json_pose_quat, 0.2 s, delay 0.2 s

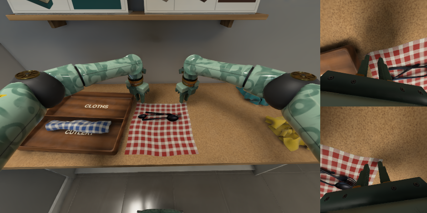R 643 -133 860, 8 2 -100, 51 -86 2, 24. L 642 112 861, 7 0 -100, -52 -85 -4, 24. Base. Head 0 46. Camera 194 0 1266, 70 0 -72, 0 -100 0
{"right": {"position": [0.643, -0.133, 0.860], "rotation": [0.000, 0.963, 0.267, 0.041], "gripper": 0.024}, "left": {"position": [0.642, 0.112, 0.861], "rotation": [0.008, -0.962, 0.272, -0.036], "gripper": 0.024}, "base": [0.000, 0.000, 0.000], "head": [0.001, 0.799]}

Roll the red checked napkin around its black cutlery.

{"right": {"position": [0.639, -0.137, 0.862], "rotation": [0.005, 0.911, 0.410, 0.033], "gripper": 0.034}, "left": {"position": [0.638, 0.117, 0.864], "rotation": [0.012, -0.910, 0.413, -0.028], "gripper": 0.034}}
